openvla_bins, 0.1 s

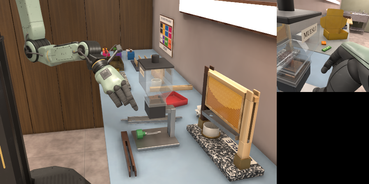R -20 42 940, 54 78 31, 19 25 -95, 25, tips 19 25 148, 20 87 150, 8 52 88, -13 49 78. Camera 1348, -1 -93 -37

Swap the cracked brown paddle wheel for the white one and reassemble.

127 111 121 127 129 124 53 128 128 128 128 128 128 128 128 128 128 128 128
